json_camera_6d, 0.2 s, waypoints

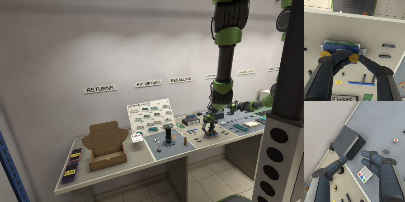R 716 104 1333, -8 42 90, 84 52 -16, 32, tips 0 -25 145, 12 24 146, -12 24 146. L 454 250 1112, 7 96 27, -94 15 -29, 14, tips 0 17 144, 12 -13 145, -12 -14 146. Base. Camera 1411, -7 -96 -28
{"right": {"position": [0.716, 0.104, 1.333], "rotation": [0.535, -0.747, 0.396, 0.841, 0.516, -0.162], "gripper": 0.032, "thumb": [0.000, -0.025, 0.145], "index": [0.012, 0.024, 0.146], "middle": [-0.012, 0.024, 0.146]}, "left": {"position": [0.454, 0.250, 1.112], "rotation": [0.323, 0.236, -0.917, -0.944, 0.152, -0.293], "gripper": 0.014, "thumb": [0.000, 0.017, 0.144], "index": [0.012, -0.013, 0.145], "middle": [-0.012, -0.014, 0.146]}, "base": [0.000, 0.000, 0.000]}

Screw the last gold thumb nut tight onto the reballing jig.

{"right": {"position": [0.716, 0.104, 1.333], "rotation": [0.535, -0.746, 0.396, 0.841, 0.516, -0.163], "gripper": 0.032, "thumb": [0.000, -0.025, 0.146], "index": [0.012, 0.024, 0.146], "middle": [-0.012, 0.024, 0.146]}, "left": {"position": [0.454, 0.248, 1.114], "rotation": [-0.243, 0.287, -0.927, -0.968, -0.012, 0.250], "gripper": 0.000, "thumb": [0.000, -0.004, 0.134], "index": [0.012, 0.003, 0.138], "middle": [-0.012, 0.003, 0.138]}, "base": [0.000, 0.000, 0.000]}
